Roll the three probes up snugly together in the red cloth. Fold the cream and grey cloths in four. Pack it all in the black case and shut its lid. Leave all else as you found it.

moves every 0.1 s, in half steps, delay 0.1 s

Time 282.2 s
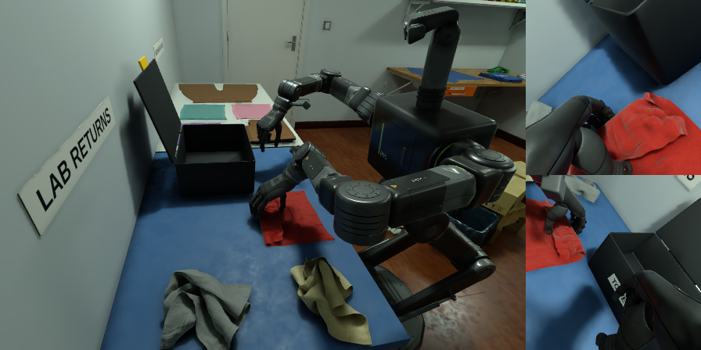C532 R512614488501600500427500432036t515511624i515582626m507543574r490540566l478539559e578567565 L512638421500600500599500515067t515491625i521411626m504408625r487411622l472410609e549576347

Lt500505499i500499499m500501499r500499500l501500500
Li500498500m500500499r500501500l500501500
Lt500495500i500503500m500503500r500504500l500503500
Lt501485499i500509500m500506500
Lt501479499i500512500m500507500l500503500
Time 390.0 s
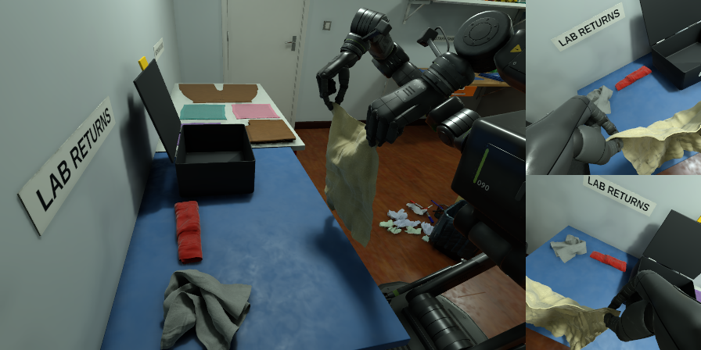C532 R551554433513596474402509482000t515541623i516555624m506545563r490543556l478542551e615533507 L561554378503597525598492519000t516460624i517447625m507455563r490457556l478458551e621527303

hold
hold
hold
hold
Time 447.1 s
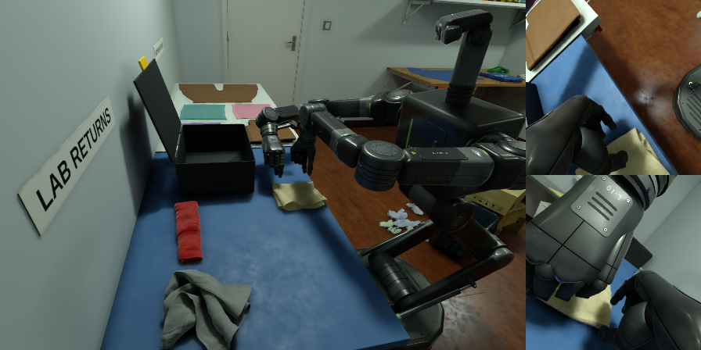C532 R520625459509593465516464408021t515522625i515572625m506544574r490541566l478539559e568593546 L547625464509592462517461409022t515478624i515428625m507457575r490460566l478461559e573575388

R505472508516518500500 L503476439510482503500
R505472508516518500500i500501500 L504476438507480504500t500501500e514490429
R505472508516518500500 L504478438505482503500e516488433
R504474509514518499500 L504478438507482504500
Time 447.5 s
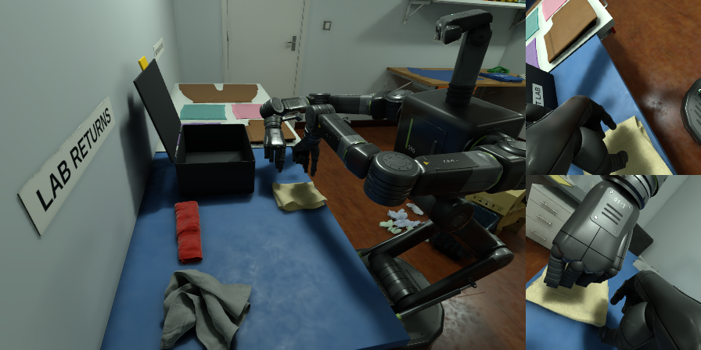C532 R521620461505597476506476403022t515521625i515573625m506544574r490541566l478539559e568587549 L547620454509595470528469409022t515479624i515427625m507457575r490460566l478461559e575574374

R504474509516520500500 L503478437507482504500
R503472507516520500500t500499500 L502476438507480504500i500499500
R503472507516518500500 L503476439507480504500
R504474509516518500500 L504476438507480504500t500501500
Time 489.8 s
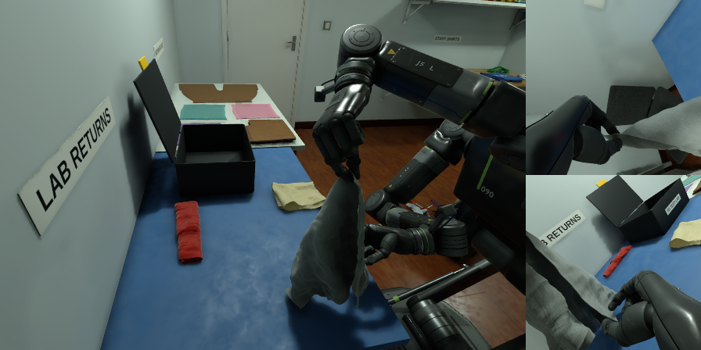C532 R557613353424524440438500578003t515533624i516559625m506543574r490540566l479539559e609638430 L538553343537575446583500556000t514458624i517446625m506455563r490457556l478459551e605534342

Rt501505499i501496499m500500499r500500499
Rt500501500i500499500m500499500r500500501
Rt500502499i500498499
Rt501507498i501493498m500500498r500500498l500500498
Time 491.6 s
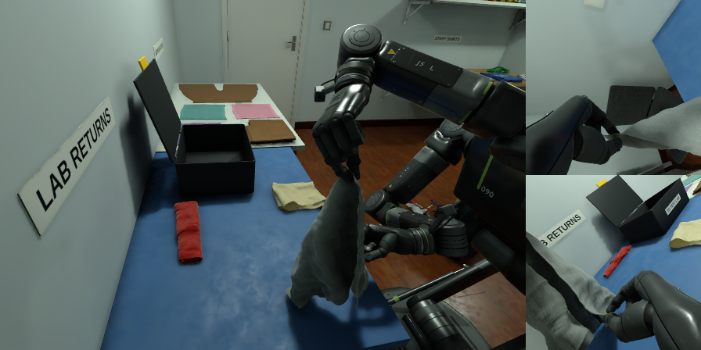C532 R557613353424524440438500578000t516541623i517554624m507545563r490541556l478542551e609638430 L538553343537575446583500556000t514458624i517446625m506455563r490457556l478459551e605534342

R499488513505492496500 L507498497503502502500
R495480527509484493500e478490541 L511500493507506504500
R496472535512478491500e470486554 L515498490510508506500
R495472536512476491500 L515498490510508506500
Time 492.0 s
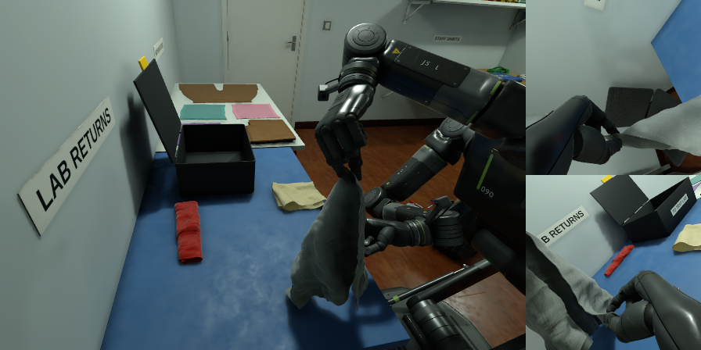C532 R557611356429529436433499574000t516540623i517553624m507545563r490543556l478542551e607638433 L538554343535578447584499554000t514458624i517446625m506455563r490457556l478459551e605532338

R496470535512476491500 L514498492510508506500
R493470535512476491500 L516500493510508506500e514480453
R493470535514476492500 L516500493510508506500e519480453
R493472535514478492500 L515498490511508504500e518480457
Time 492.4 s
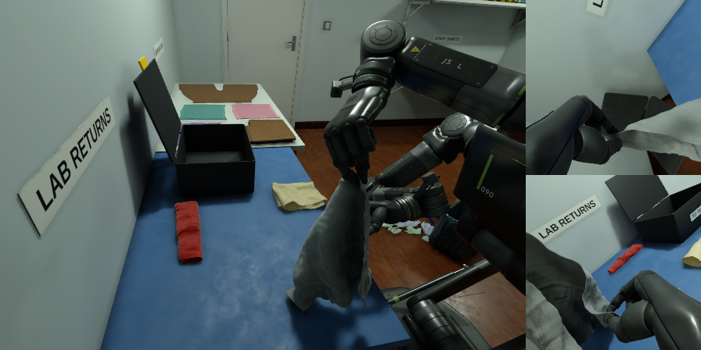C532 R556606363443539428421498562000t516541623i517553624m507545563r490543556l478542551e603634444 L541554341528582451587500549000t514458624i517446625m506455563r490457556l478459551e607529328

R496474535512478491500 L515500490511508504500e517488456
R493470535512478491500 L513498489511508504500e519484460
R494472534512476491500 L515500490510508506500e519486460
R494470534512476491500 L514498492510510506500e519488460
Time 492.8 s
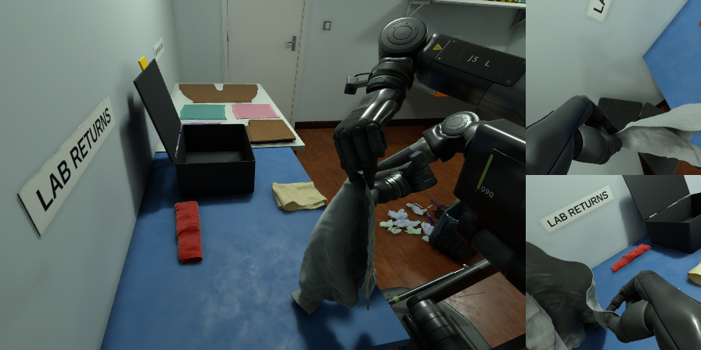C532 R555602369456548424413498549000t516541623i517553624m507545563r490543556l478542551e598629453 L543555340523587455590499544000t514458624i517446625m506455563r490457556l478459551e610525319

R494472534512476491500 L514498492510510506500e517492459
R494470534514478492500 L515500490511508504500e515498460
R492464530518480492500 L516500493512506503500e511500465
R491458527523482493500 L516502496511506502500
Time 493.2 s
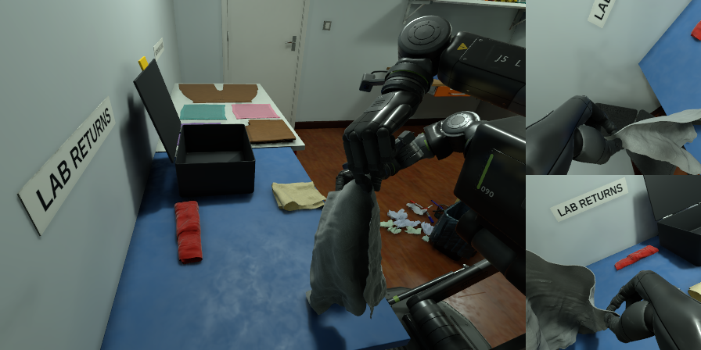C532 R554597376471557423406500535000t516541622i517554624m507545563r490543556l478542551e595622463 L545555338517590461592500538000t514458624i517446625m506455563r490457556l478459551e614523311

R490450524526482495500 L517500499511506502500
R492452525528482496500 L518502497510506499500
R493452524528482496500 L518500497510506499500
R492452525526482495500 L518502497510508499500
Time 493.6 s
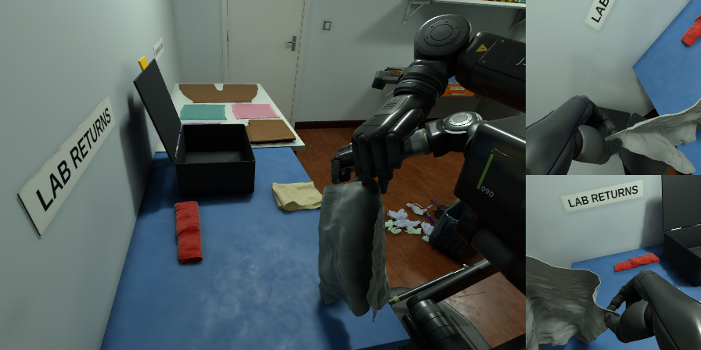C532 R552588381483571432403498523000t516541622i517554624m507545563r490543556l478542551e588611465 L548556338515593466594497535000t514458624i517446625m506455563r490457556l478459551e616524305

R493452524526482495500e470432508 L517502499511508502500
R490452524526482495500e473422514 L517502499512506500500
R491454523528482496500e479416520 L517500499510506499500
R490452524528484496500e485412521 L517500499510506499500
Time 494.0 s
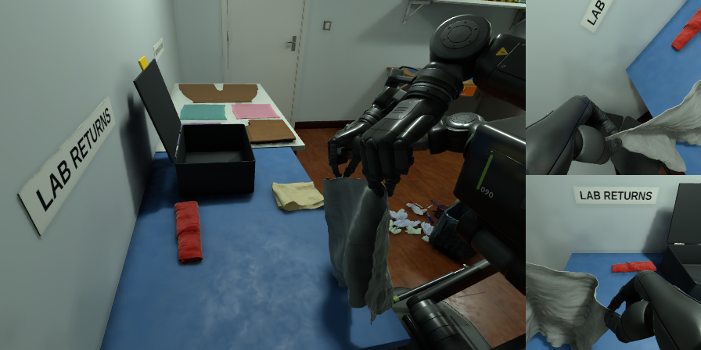C532 R550580387493583444401499510000t516541622i517554624m507545563r490543556l478542551e582598467 L551557338514595472595495530000t514458624i517446625m506455563r490457556l478459551e617525300

R493452524526484495500t501511496e489414519 L518502497509506501500
R493454524526484495500e493416517 L518502497511506502500
R493454524526482495500e496418514 L518502497512506500500
R493452524527482497500e500422512 L517502499512506500500
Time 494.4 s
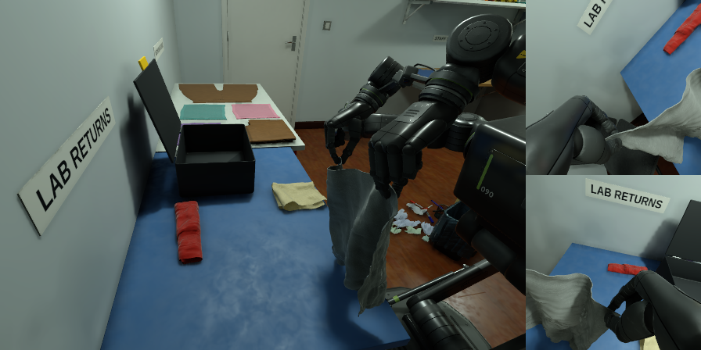C532 R549573391501591458400501500000t516542622i517554624m507545563r490543556l478542551e579581471 L553557338512597477596494526000t514458624i517446625m506455563r490457556l478459551e620526295

R494454522525482496500e503422507 L515502498510506499500
R494454522526484495500e504424500 L517502499509506501500
R493454524526484495500e507426497 L518502497510506499500
R494456522525484496500e508434495 L517502499510506499500
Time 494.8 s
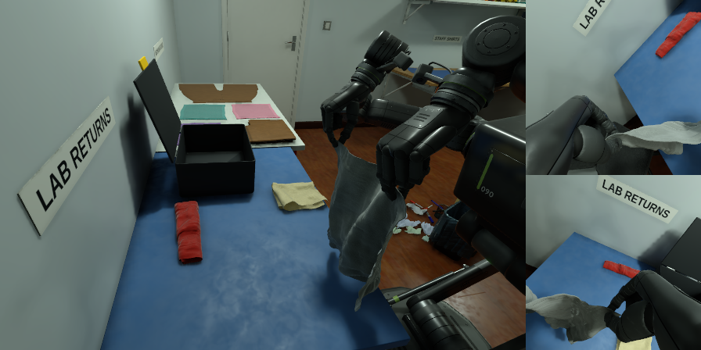C532 R547563397509597478401506488000t516542622i517554624m507545563r490543556l478542551e580565472 L556558338511598484597492521000t514458624i517446625m506455563r490457556l478459551e622528290

R496470514517488499500e507454497 L511500497507504500500
Re502482497
hold
hold
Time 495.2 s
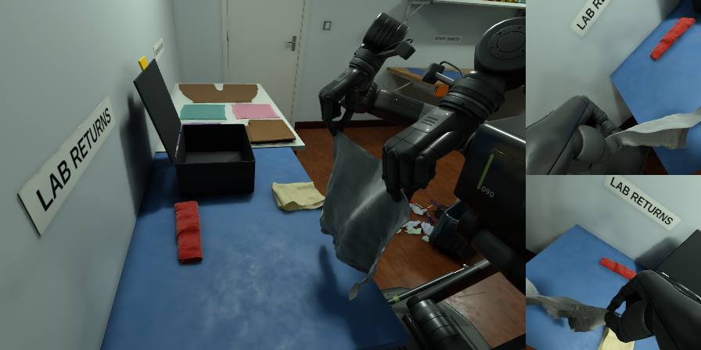C532 R546558400511599488402509482000t516542622i517554624m507545563r490543556l478542551e581556472 L558559338511599488598491518000t514458624i517446625m506455563r490457556l478459551e623529287

hold
hold
hold
L502498501
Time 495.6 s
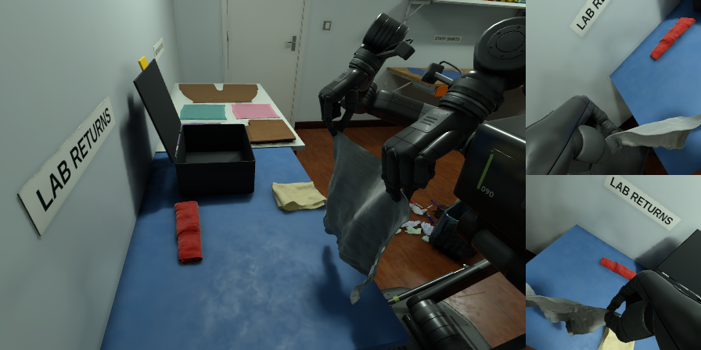C532 R546559400511599488402509482000t516542622i517554624m507545563r490543556l478542551e581556472 L558559338512599488598491518000t514458624i517446625m506455563r490457556l478459551e623529287

hold
hold
hold
hold
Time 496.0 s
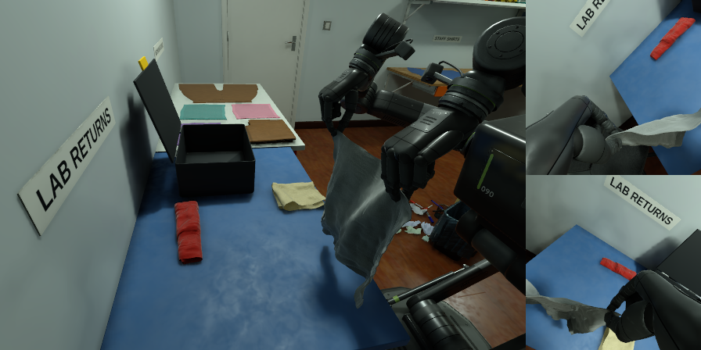C532 R546559400511599488402509482000t516542622i517554624m507545563r490543556l478542551e581556472 L558559338512599488598491518000t514458624i517446625m506455563r490457556l478459551e623529287

hold
hold
hold
hold
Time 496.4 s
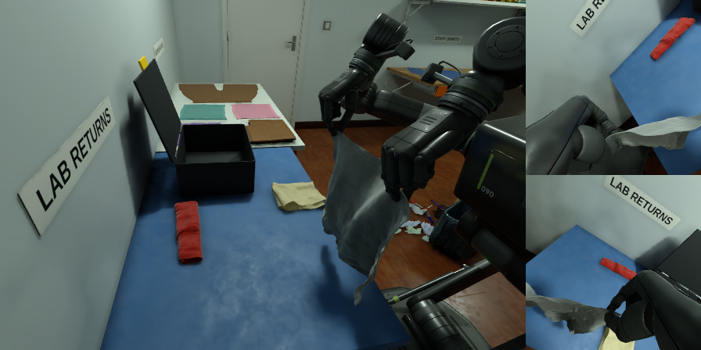C532 R546559400511599488402509482000t516542622i517554624m507545563r490543556l478542551e581556472 L558559338512599488598491518000t514458624i517446625m506455563r490457556l478459551e623529287

hold
hold
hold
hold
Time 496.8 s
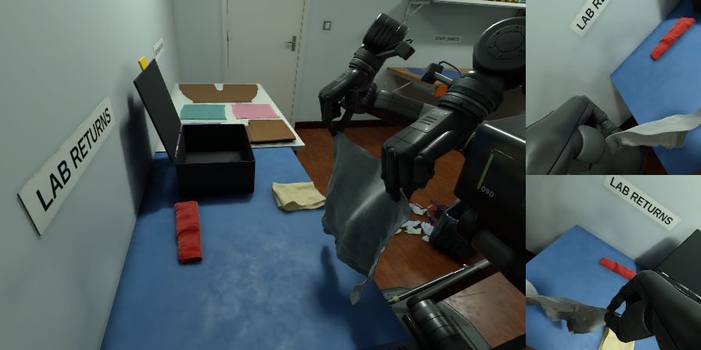C532 R546559400511599488402509482000t516542622i517554624m507545563r490543556l478542551e581556472 L558559338512599488598491518000t514458624i517446625m506455563r490457556l478459551e623529287

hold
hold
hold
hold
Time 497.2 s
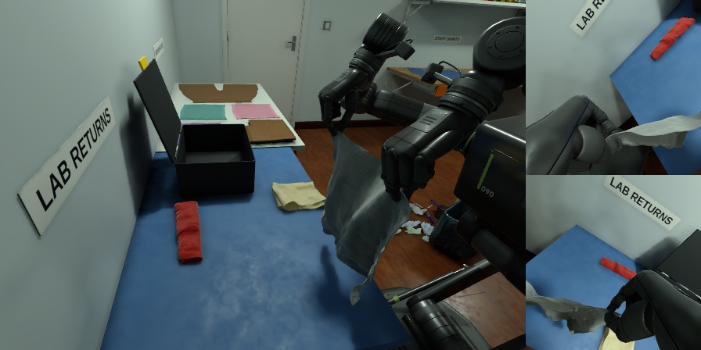C532 R546559400511599488402509482000t516542622i517554624m507545563r490543556l478542551e581556472 L558559338512599488598491518000t514458624i517446625m506455563r490457556l478459551e623529287

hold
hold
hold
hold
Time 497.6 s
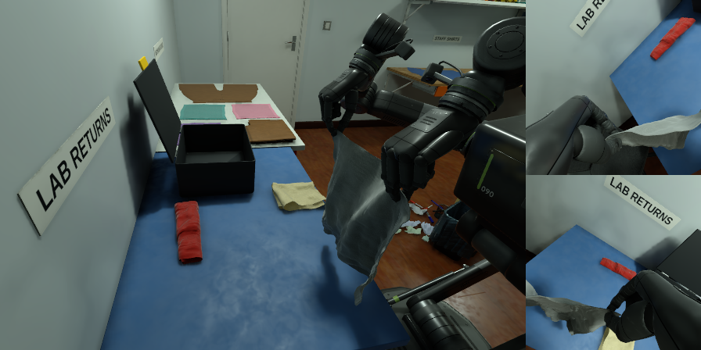C532 R546559400511599488402509482000t516542622i517554624m507545563r490543556l478542551e581556472 L558559338512599488598491518000t514458624i517446625m506455563r490457556l478459551e623529287

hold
R517500503501500498500e506492510 L517500503
R533502508502500497500e513482522 L533502503500500496500
R543504509503500495500e518478529 L544504505501500494500
R545502510503500495500e520472528 L545502506501500494500
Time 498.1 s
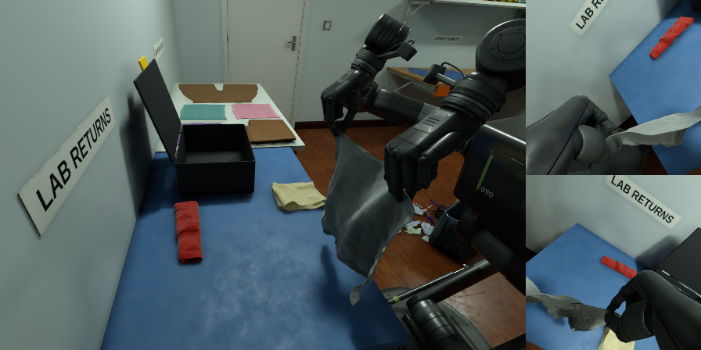C532 R549559401512599489402510482000t516542622i517554624m507545563r490543556l478542551e582555474 L560559338512598488598490518000t514458624i517446625m506455563r490457556l478459551e624529286

R543504509501500494500e520474526 L545504506501500494500
R542504508501500494500e518476525 L545504503501500494500
R542506508502500492500e522474522 L542504504501500494500
R543504509504500493500e520476521 L542504504501500494500
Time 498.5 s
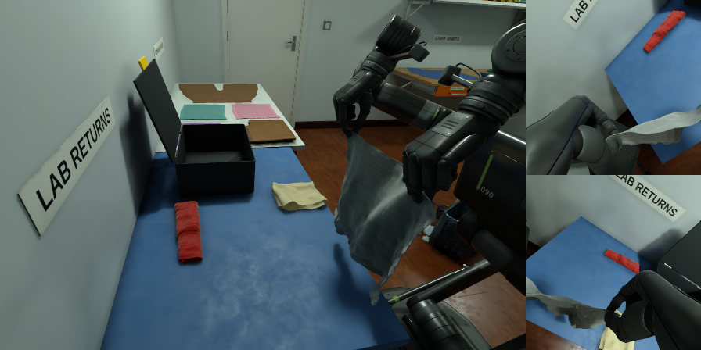C532 R557560403516598490403514482000t516542622i517554624m507545563r490543556l478542551e586550479 L569560340516598489597486518000t514458624i517446625m506455563r490457556l478459551e626529284

R542506511504500493500e518482520 L544506505501500494500
R542502508503500495500e516484516 L544504505501500494500
R543504509503498495500e518484517 L544504505501500494500
R542502508503498495500e516486516 L540504503501500494500
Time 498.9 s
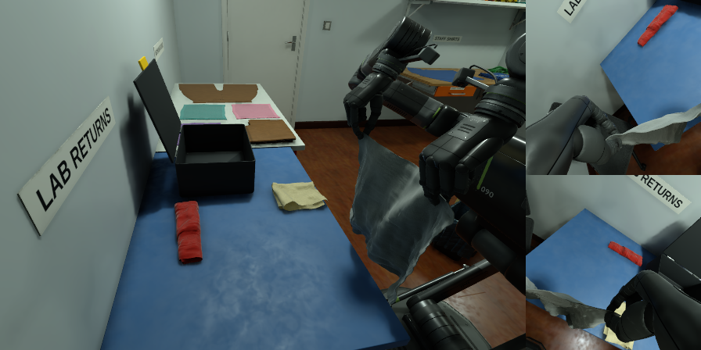C532 R565562405520598492403518482000t516542622i517554624m507545563r490543556l478542551e590546483 L577562341520597490597482518000t514458624i517446625m506455563r490457556l478459551e628529282

R526500506 L528502503
R512500503 L513500501
hold
hold
